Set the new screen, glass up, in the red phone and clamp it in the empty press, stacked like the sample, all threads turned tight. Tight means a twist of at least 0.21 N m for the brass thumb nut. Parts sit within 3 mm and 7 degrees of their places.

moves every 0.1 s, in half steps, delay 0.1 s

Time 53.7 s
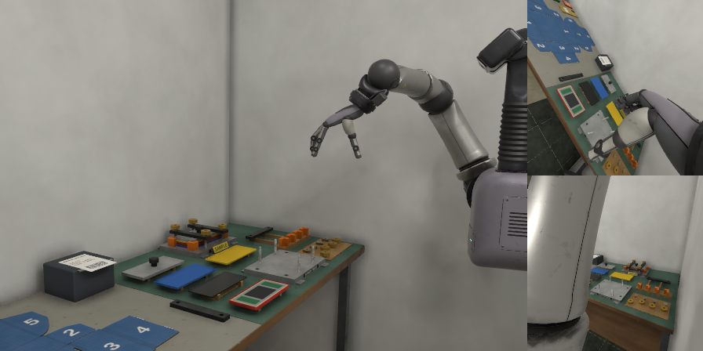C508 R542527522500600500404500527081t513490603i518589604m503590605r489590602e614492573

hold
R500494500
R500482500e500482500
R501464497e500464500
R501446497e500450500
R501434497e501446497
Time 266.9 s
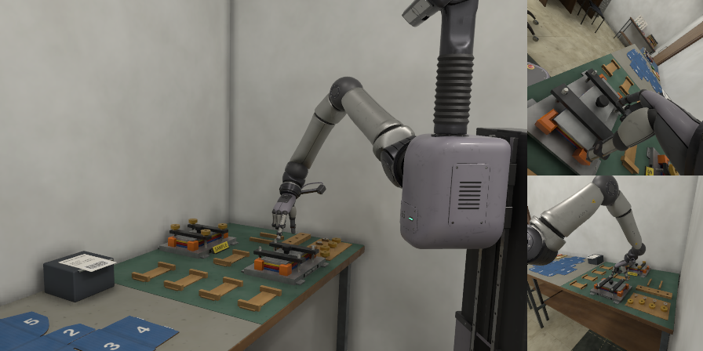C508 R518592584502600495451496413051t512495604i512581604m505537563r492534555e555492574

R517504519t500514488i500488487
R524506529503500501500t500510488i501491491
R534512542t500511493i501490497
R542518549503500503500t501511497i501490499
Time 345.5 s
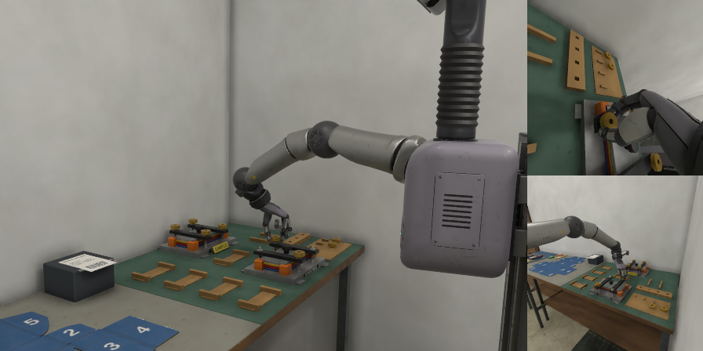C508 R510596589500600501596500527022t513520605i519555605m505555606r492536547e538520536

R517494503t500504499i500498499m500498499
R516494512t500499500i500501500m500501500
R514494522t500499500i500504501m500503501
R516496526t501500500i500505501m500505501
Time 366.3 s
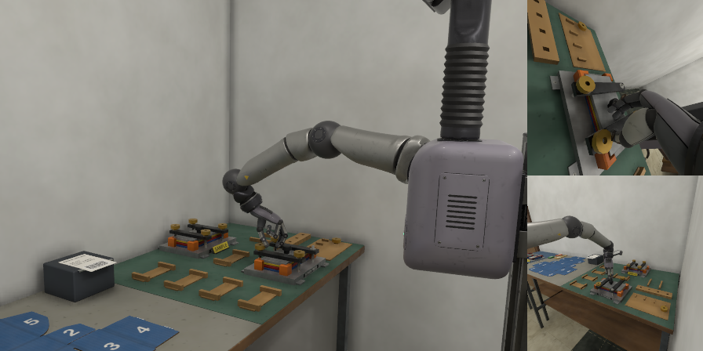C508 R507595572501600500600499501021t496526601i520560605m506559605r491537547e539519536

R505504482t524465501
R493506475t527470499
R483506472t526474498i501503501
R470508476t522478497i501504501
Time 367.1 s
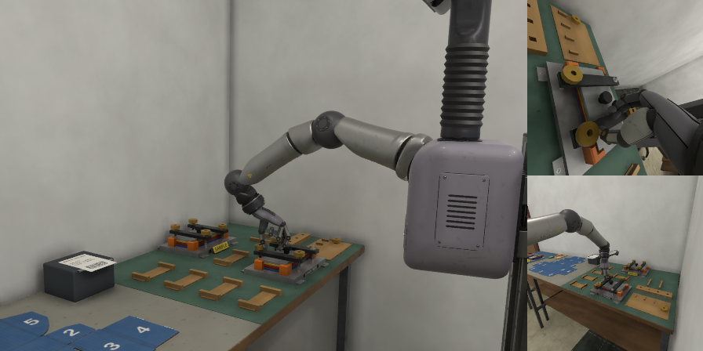C508 R507595565501600500600499501024t516523603i521560605m506559605r491537547e538516535

R464504533t508476500
R474502540t508473501
R480502544t510471502
R492504541t512471503
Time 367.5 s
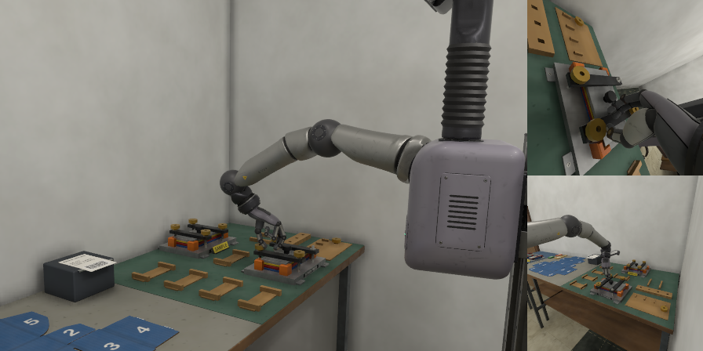C508 R505596568501600499600499501017t507530600i521560605m506559605r491537547e537520534

R499504538t516470503
R508502527t518470504
R512504521t517472503
R507504516
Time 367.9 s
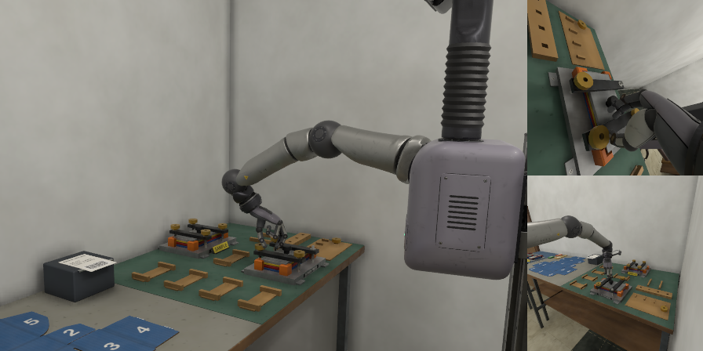C508 R506595570501600499600499502023t498524600i521560605m506559605r491537547e538520536

Rt519479502
Rt518483502
Rt517486501
Rt519488502
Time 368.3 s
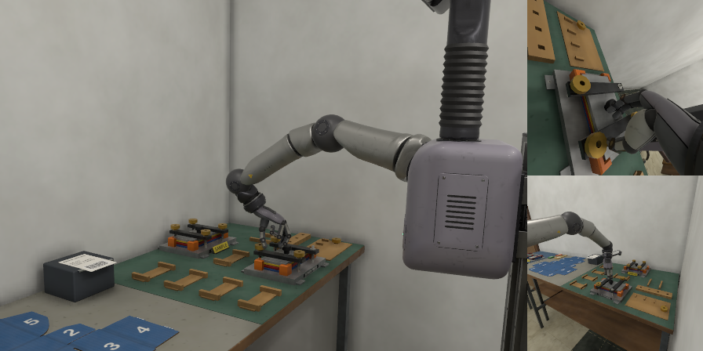C508 R508596570500600499600500503030t496516601i521559605m506559605r491537547e540517537

Rt518489502i500502500
R493504510t519491502e493502494
R499504498t519492502
R501504487t518494502
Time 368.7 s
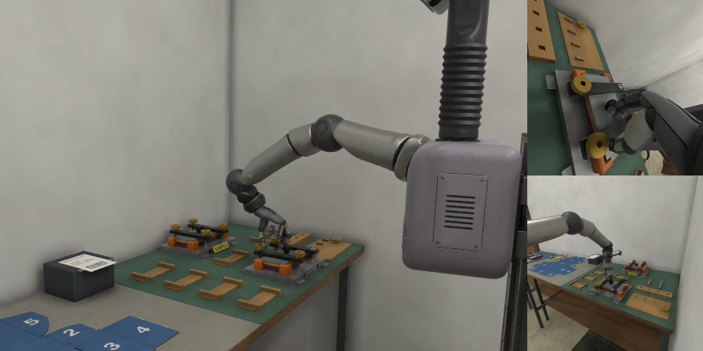C508 R508596570500600500600500502030t498517601i521559605m506559605r491537547e540516536

R495504478t517495502i500502500
R486504478t514498502
R476504480t511499502
R468504488t509498502i500499500
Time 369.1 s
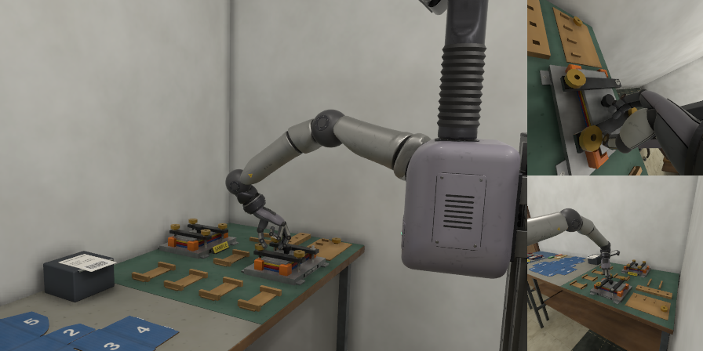C508 R508596567499600500600501501029t509519601i521561605m506559605r491537547e540513536

R466504498t507496502
R469504509
R473504523t505488504
R476502526t505483505
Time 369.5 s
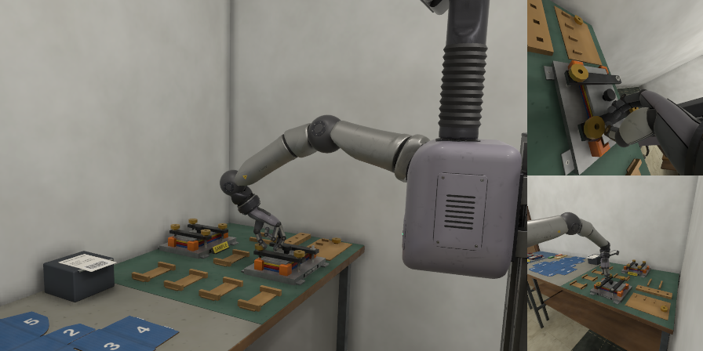C508 R504596567500600500600500500015t510532599i521560605m506559605r491537547e537518534

R481502522t507479505
Rt509475505
Rt509472505
Rt509470505
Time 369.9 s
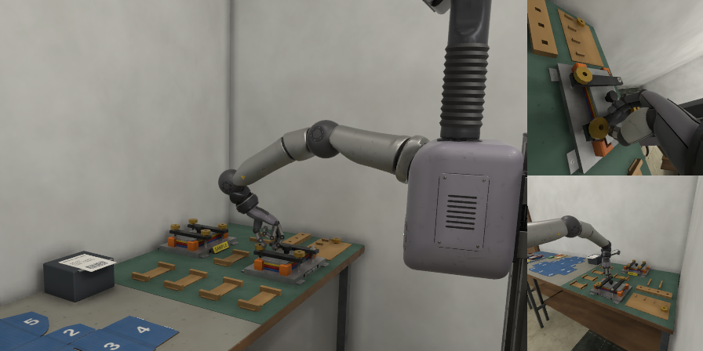C508 R504595568500600500600500501013t505534599i521560605m506559605r491537547e536520534

Rt509468505
Rt510466505
Rt511463504
Rt512462504
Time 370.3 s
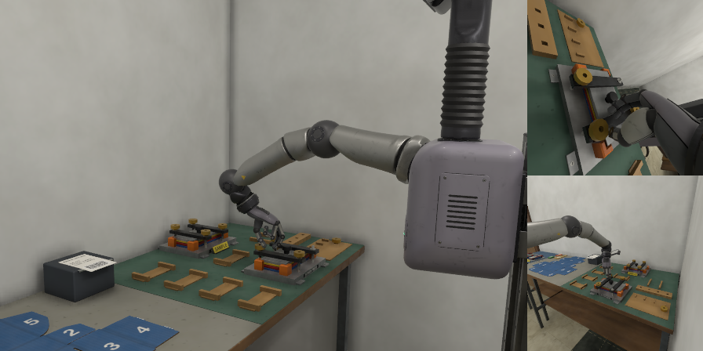C508 R504595568501600500600499501016t504532600i521560605m506559605r491537547e536520534

Rt513461502
Rt516463501
Rt517465500
Rt517464499i500502500m500503500r500499501
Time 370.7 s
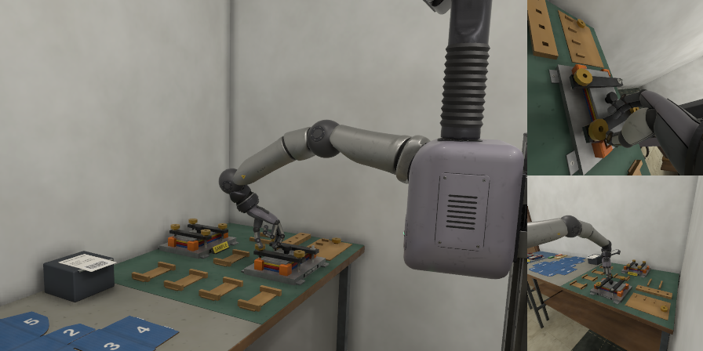C508 R504595568500600500600500501025t502522603i521560605m506559605r491537547e536520534

R477508508t517466498r500499504
R471510509501504502500t518468498
R468510507t518471498i499501500r500499504
Rt505508500m500501500r500499504
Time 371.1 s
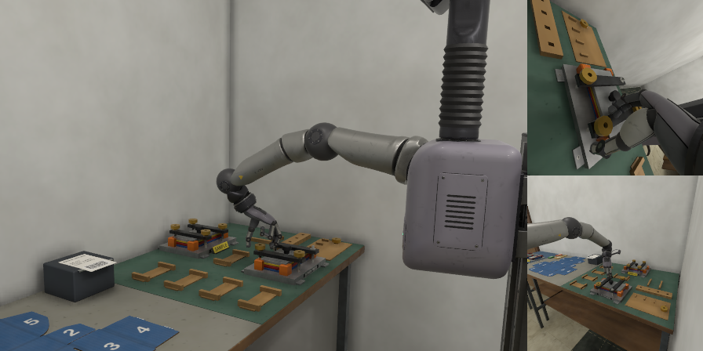C508 R501596570499600500600501501056t516494603i521562605m506562605r491535550e535521533

R496494495t497520502r501499504
R499494494502502499500t496521502r501499503
Rt497513500
R497500497500502500500t497507500r500500501
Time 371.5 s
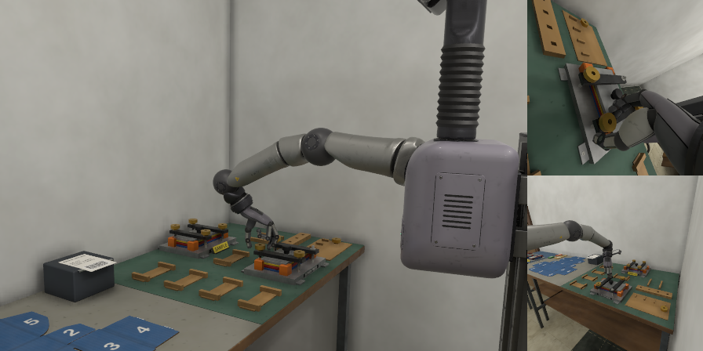C508 R499596570500600500600500499037t514513605i520562605m506563605r492534555e534525532

hold
R501498497
Rt500501500
hold
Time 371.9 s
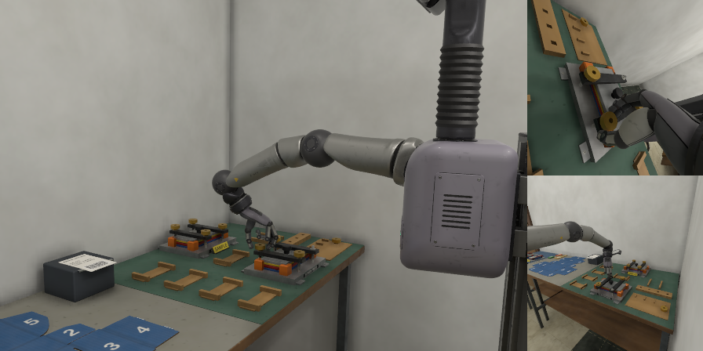C508 R499596570500600500600500499034t512516605i520562605m506563605r492534555e534525532

R504498498t500501500
R513496499t500506499i500498500m499498500
R521494504t500501500i501500500m499500500
R521494513t500506499i500497500m500498500
R522496519t501512498i500495499m500496499r500500497
